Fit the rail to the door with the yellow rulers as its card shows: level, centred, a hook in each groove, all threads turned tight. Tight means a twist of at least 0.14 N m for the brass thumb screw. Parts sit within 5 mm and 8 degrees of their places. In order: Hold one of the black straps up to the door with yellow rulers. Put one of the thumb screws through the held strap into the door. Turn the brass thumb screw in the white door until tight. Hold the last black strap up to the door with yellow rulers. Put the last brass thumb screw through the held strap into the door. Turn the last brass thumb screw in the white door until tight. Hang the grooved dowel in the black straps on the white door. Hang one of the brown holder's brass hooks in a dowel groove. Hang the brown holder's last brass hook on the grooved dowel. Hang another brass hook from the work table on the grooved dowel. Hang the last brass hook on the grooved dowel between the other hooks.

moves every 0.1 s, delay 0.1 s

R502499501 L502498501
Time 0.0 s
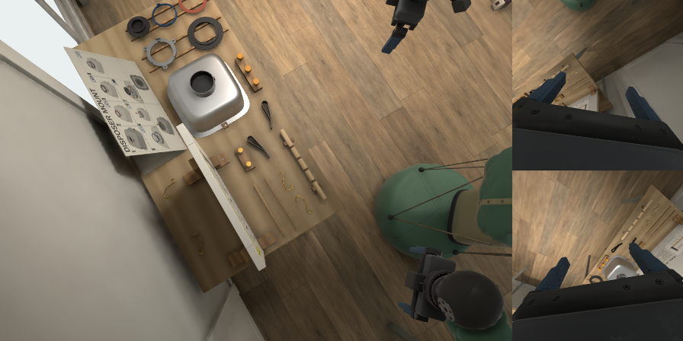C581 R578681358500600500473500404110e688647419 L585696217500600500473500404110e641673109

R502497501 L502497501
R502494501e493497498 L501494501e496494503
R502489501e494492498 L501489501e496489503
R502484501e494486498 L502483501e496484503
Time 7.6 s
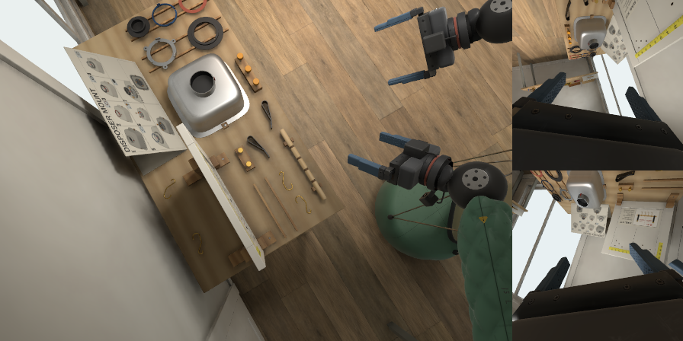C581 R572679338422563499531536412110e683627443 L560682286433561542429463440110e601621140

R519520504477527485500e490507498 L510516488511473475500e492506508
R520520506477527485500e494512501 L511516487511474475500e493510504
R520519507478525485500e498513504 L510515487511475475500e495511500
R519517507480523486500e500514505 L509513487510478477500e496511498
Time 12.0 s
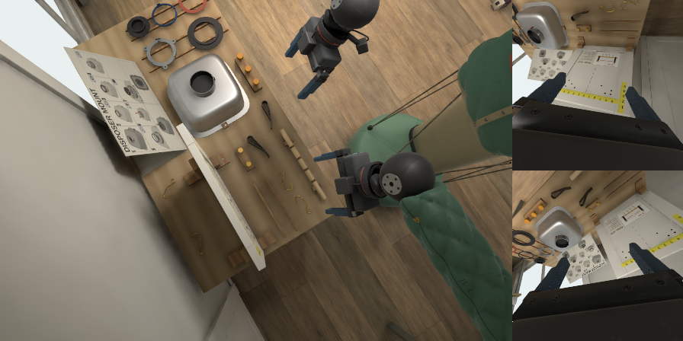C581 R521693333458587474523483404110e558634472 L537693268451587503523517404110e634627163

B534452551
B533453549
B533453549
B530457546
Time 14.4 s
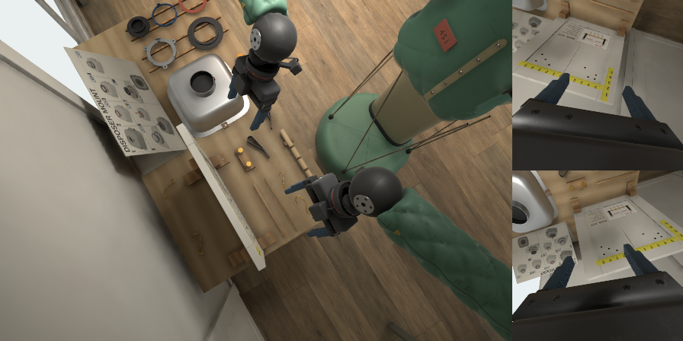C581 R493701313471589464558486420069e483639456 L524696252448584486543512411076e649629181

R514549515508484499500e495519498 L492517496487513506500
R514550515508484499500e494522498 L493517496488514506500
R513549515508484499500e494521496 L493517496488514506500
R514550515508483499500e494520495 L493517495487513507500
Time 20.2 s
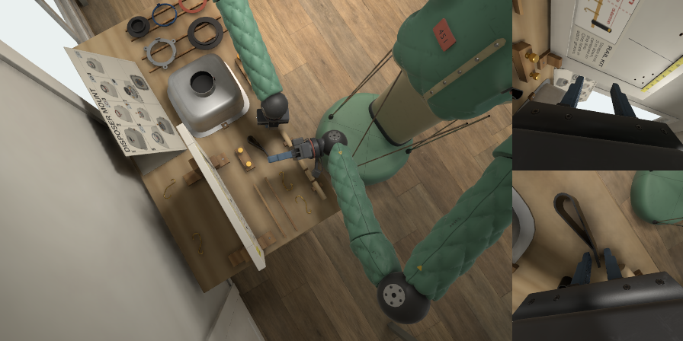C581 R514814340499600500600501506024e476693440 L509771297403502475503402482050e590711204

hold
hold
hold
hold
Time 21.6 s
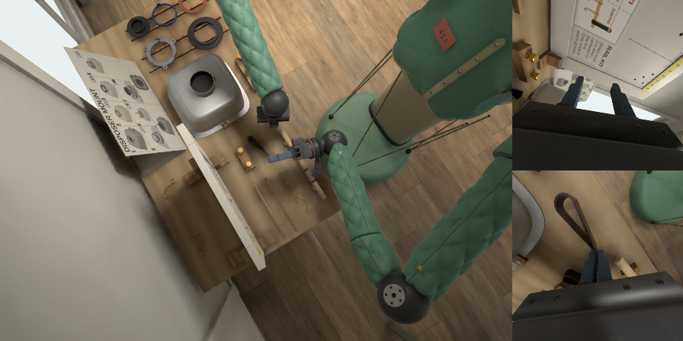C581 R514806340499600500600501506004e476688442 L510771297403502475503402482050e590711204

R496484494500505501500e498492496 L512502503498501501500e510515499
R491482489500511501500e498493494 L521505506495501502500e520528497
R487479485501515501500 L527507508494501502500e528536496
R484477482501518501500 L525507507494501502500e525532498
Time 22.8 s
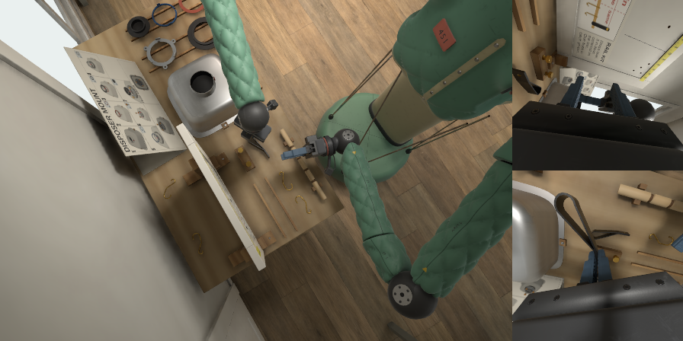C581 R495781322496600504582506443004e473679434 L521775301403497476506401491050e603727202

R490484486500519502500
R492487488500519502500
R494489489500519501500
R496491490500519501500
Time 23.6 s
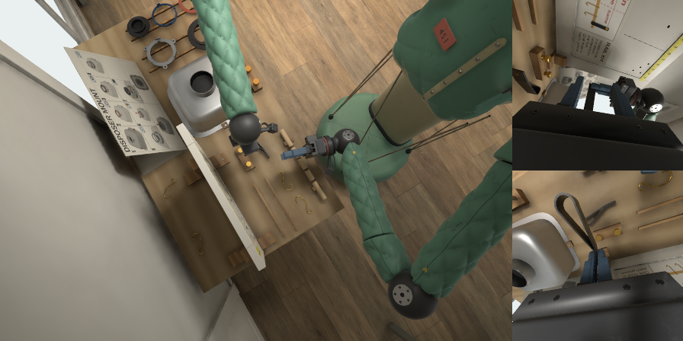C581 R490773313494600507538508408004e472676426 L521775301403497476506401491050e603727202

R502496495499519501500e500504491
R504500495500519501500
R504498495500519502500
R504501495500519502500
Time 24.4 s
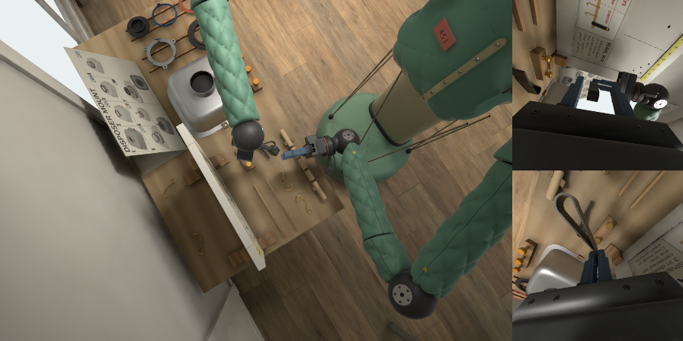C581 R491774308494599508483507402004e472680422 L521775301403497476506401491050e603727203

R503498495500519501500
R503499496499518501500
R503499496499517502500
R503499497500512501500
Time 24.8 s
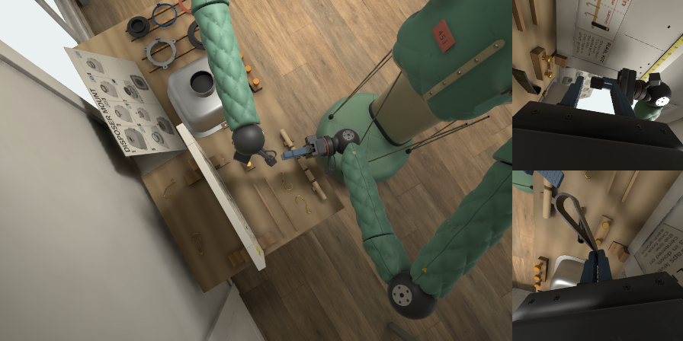C581 R492773306495599509454506411004e472682420 L521774301403497476506401491050e603728202

R503499497500508501500e500503491
hold
hold
hold
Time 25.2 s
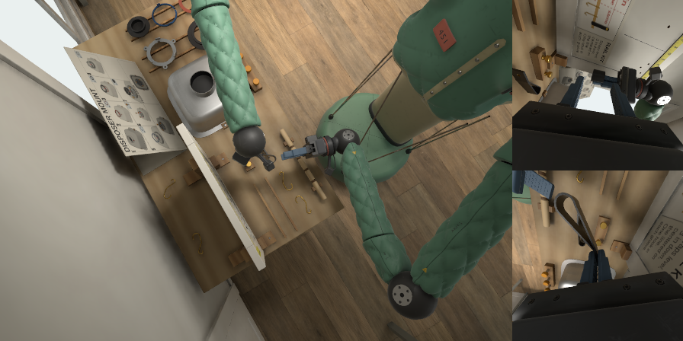C581 R493774305495599509448505415004e472682419 L521774301403497476506401491050e603727202

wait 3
R501499501
L501499501
hold
hold
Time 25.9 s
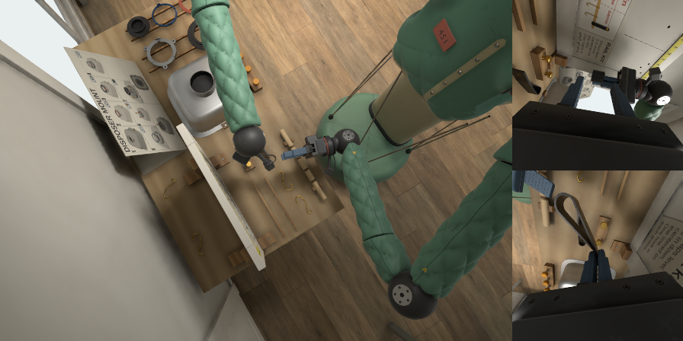C581 R492774306495599509448505415004e472682419 L521775301403497476506401491050e603727203

R501498500
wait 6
L497498499
L492498498
L485498496499500501500
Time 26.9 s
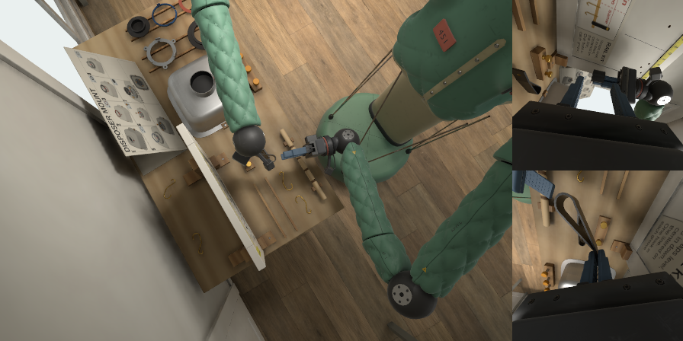C581 R492774306495599509448505415004e472682419 L520774301403497476506401491050e602727203

L481498495e493493501
L482497495e493492500
L485497496e494493500
L491498498
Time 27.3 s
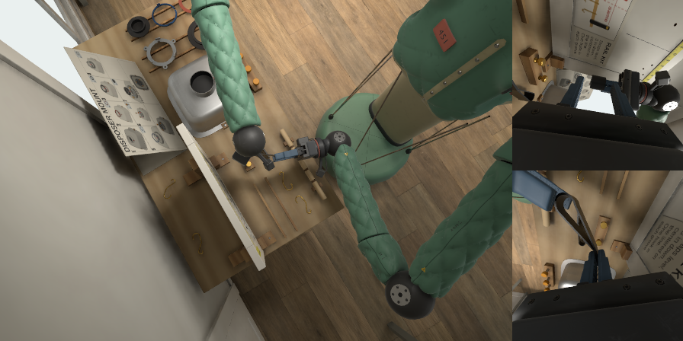C581 R492774306495599509448505415004e472682419 L512774299403496476506401492050e600725203

L496498499
L499499500
hold
hold
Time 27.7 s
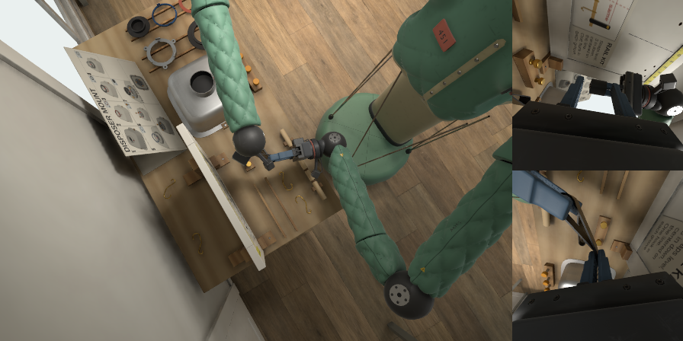C581 R492774306495599509448505415004e472682419 L510774299403496476506401492050e599724203

L501499499500500500460
L501499499500500500460
L501498500500500500460
L502498500500500500460
L502498500500500501475
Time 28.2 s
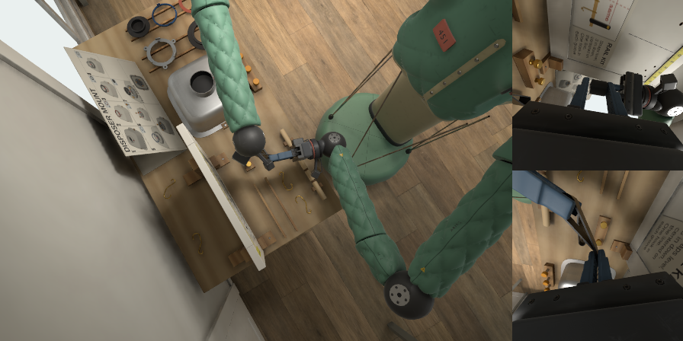C581 R492774306495599509448505415004e472682419 L510774298403496476506401492025e599724203

hold
hold
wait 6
R501499500500500500526
hold
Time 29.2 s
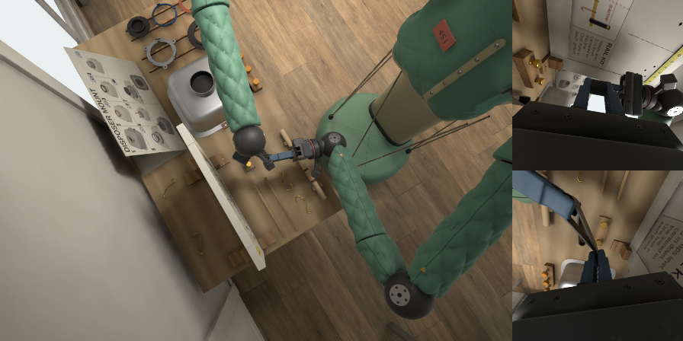C581 R492774306495599509448505415004e472682419 L510774298403496476506401492025e599724203

hold
L501499500
R502498500
R501496500
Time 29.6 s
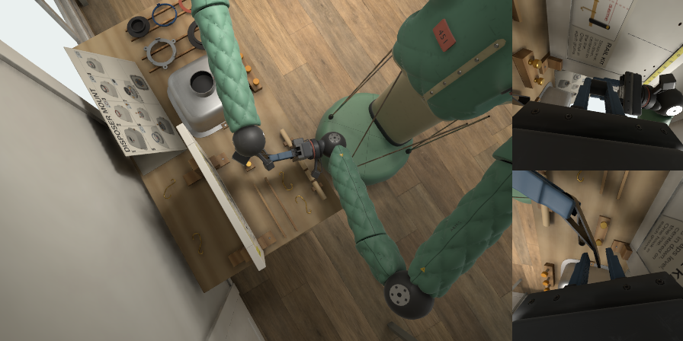C581 R492774306495599509448505415030e472682419 L510774298403495476507401492025e599724203

R500492501
R498486501
R497480501
R497478502e500490499
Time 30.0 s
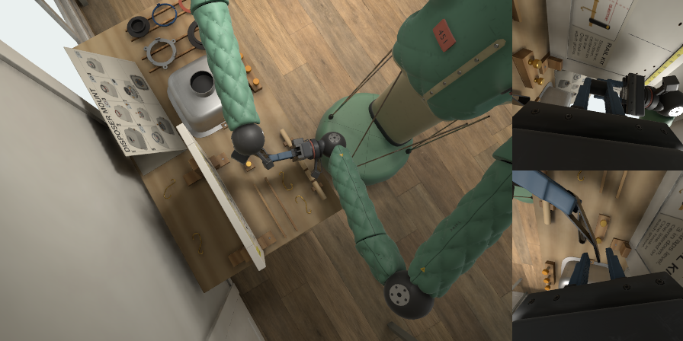C581 R491770306495599509448505415030e472681420 L510774298403495476507401492025e599724203

R496479502 L502500500
R497484501 L507505497503501502500
R499491501 L513512492506503504500
L517513484509504507500e522509488
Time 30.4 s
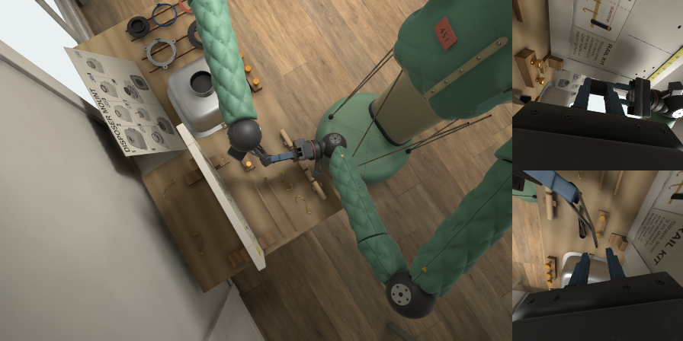C581 R490762307495599509448505415030e472676422 L512777297403494478509401488025e603726202

Re500501495 L516508478511504510500e524506486
L509494473512504513500e524499484
L500478470513504513500e521489484
R502499501 L496472470513504513500e519486484
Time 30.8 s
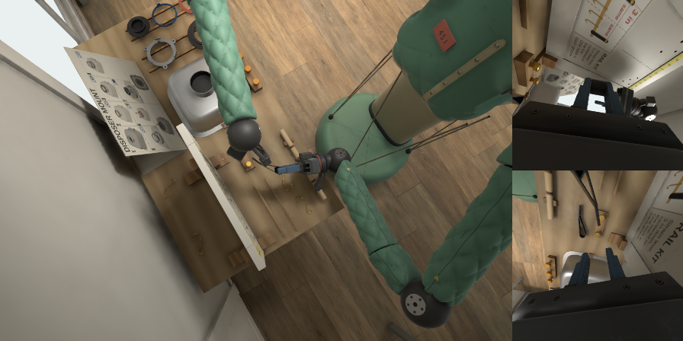C581 R490762307495599509448505415030e472675422 L516775286404481481524408470025e613725196

R501500501500500500518 L495470471512504513500e517486486
R502506499 L494469470512503513500e516487487
R503514497499500499500 L494469469512503513500e514488489
R504528493497499498500 L495470469512504513500e514489490
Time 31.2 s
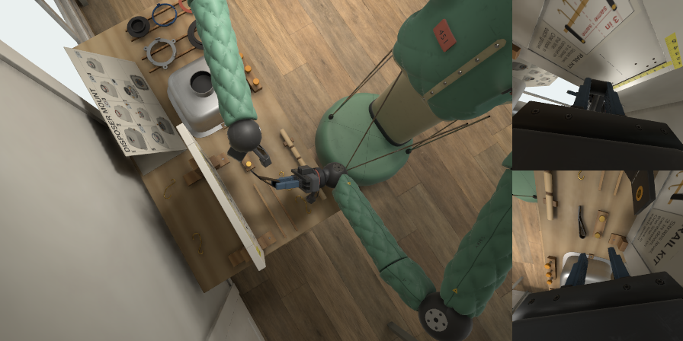C581 R490764306495599509448505415047e472676422 L513764275407468482537419454025e619721191

R505540491495498497500 L496470470512504513500e513490491
R506549490495498497500 L496471471512503513500e511492493
R505549490495498498500 L496473474511503512500e509495495
R505544493 L497480480508502508500e506497497
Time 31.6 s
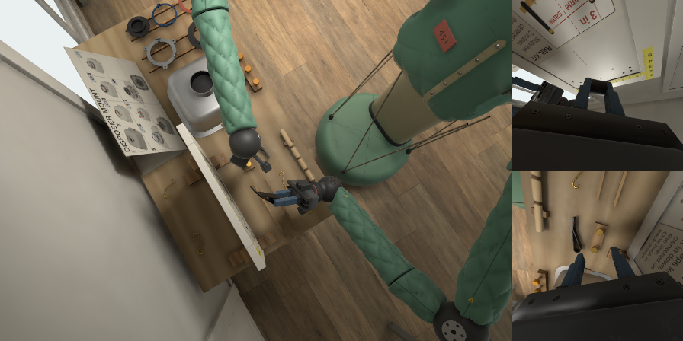C581 R492784301499600502450502413048e472689418 L511751261414453479548438438025e627715186

R504537497498499499500 L499487487505501505500e503498498
R502524499 Le498499500
R501515501 L501497500501500501500
R500506501
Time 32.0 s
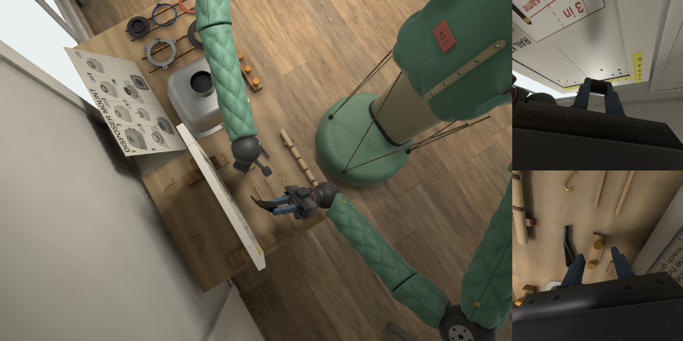C581 R493797301500600501451501413048e473696417 L510748257416451478550444434025e628714185

hold
hold
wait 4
L500499502
hold
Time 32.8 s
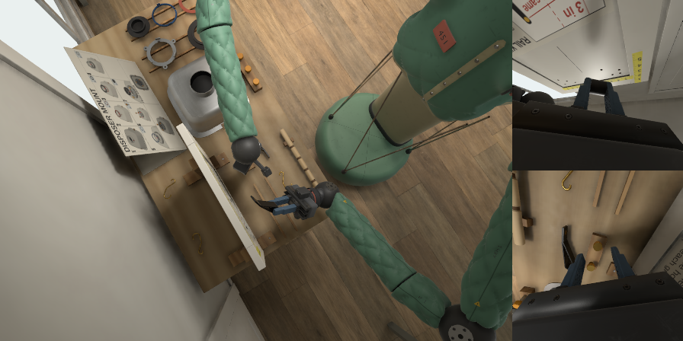C581 R493797301500600501451501413048e473696417 L510748257416451478550444434025e628715185

hold
L501498501
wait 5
R500502501499500500484
R500506501
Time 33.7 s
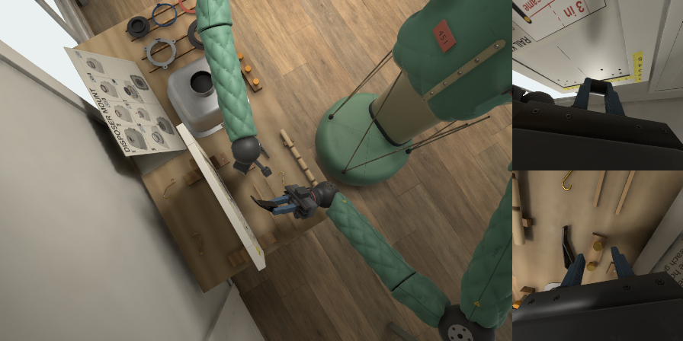C581 R492797300500600501451501413048e473696417 L510748257416451478550444434025e628715185

R501512501
R501516501
R500516501
R500514501e502509492
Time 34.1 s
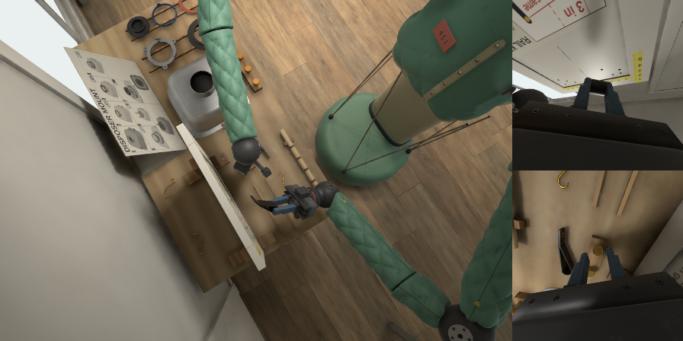C581 R492804301500600500451500413032e474700416 L510748257416451478550444434025e628715185

R501510501e501505492
R501508501e501506493
R501505501
R501502501
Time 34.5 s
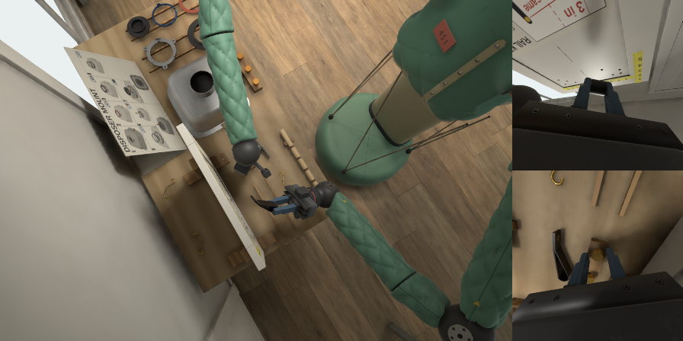C581 R492808301500600500451500413032e474701415 L510748257416451478550444434025e628715185

hold
R500499501500500501468
hold
hold
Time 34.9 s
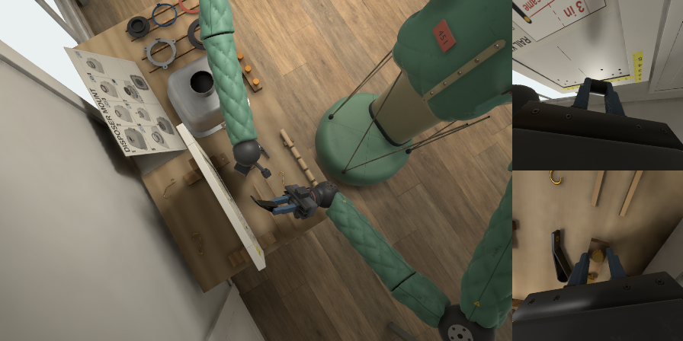C581 R492809301500600500451500413031e474702415 L510748257416451478550444434025e628715185

hold
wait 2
R501496501
R501493501
R501488501
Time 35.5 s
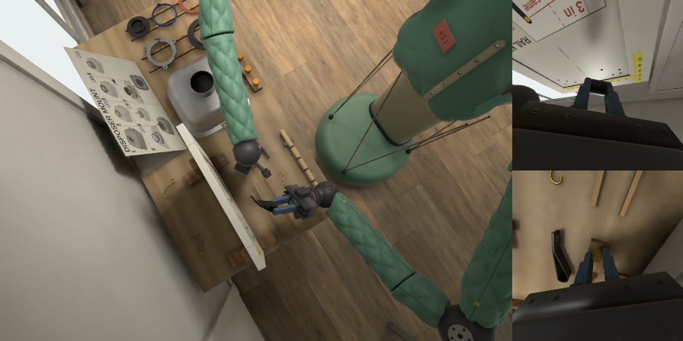C581 R492808301499600500451500413018e474701415 L510748257416451478550444434025e628715185

R501484501
R501482500
R501482500
R500484501500498499500
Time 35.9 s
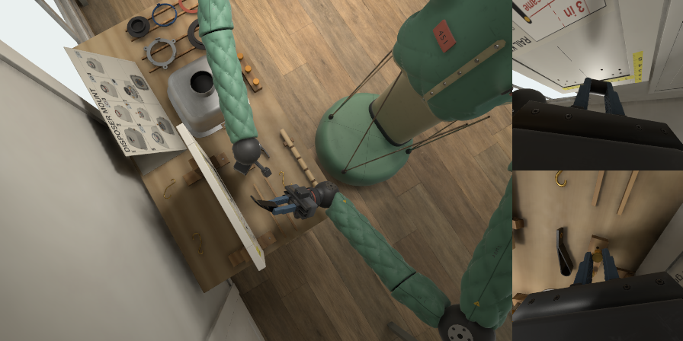C581 R492803301499600500451500413018e474699416 L510748257416451478550444434025e628715185

R500485502500494499500e499493496
R499483503501489499500e498489497
R499481504502485499500e498489497
R498479505502482499500e498488498
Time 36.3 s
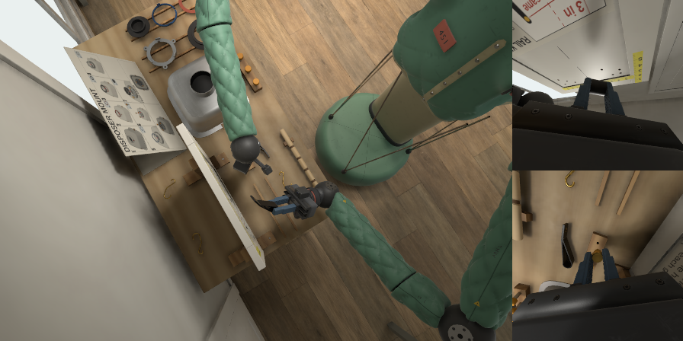C581 R492796301501600500459501409018e473695417 L510748257416450478551444434025e628714185

R498477505502481499500e498487499
R497477506502480499500e498486500
R497478506502481499500e498486500
R498477505502481499500
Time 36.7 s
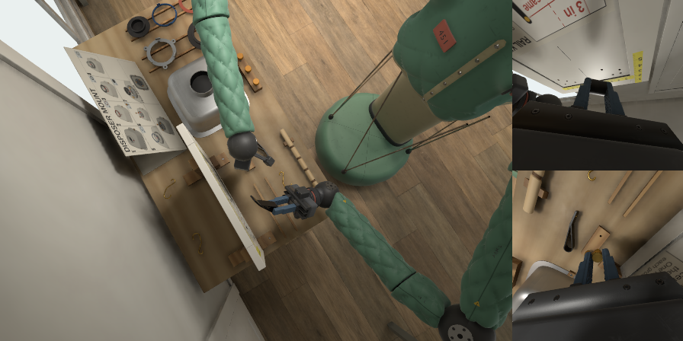C581 R491787303502600504489504401018e472686419 L510748257416451478550444434025e628715185

R498478505502481499500
R498478505502480499500
R498477505502480498500
R498477505502481499500
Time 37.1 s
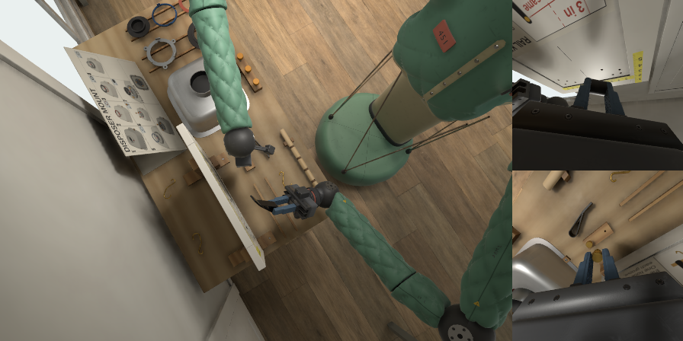C581 R489779305502600506514506401018e472682420 L510748257416451478550444434025e628715185

R497477505502481499500e499486499
R497477505502481499500e499485499
R497477505502480499500
R498477506502480499500
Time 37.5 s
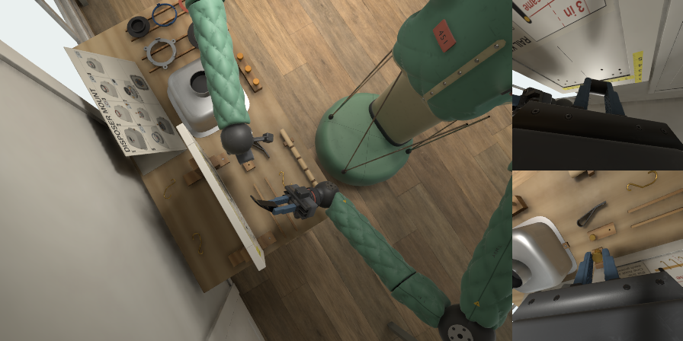C581 R488770307501600509541508409018e471676421 L510748257416451478550444434025e628715185

R497477506502481499500
R497478505502481498500
R498478505502481498500 L500499502
R497477504502481499500e500488497 L496498506501501502500
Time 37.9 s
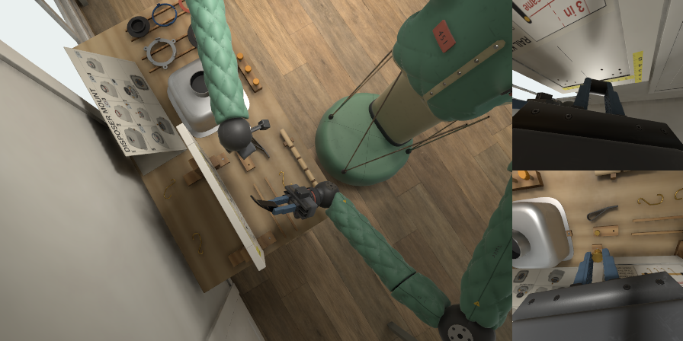C581 R487761309500599512565509425018e472671423 L510748257416451478550444434025e628715185

R497477505502481499500e500486497 L491497512503502504500
R498477505502480499500 L481496523507503508500
R497478505501481499500 L472496533510503511500e458526528
R497479505502481499500 L467496540512504513500e451530534
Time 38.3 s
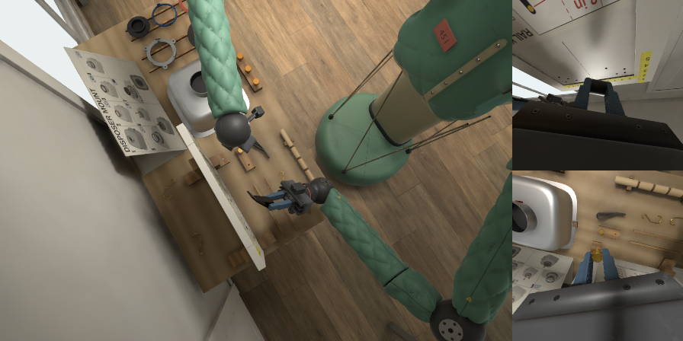C581 R485750311497599515586510450018e472664425 L504747264420445477553453429025e617721192

R496478506502481499500 L465495541512505513500e451529539
R497477505502481499500 L466495540512505513500e454527542
R498476505502481499500 L467495541513505514500e454527546
R499477504502481499500 L468495539512505513500e457526548
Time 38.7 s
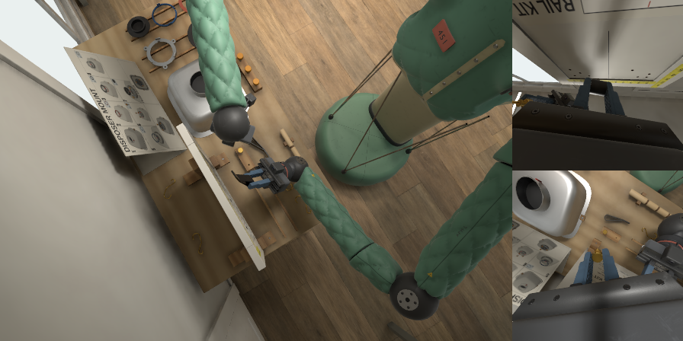C581 R483742313495599516597509476018e473659427 L489746281430435471554477419025e597732209

R498477504502480499500 L468495536511504512500e461523548
R498477503502480499500 L471496522509503509500e470515538
R498477503502481499500 L476498508506502505500e480508525
R499477502502481499500 L484499498502501502500
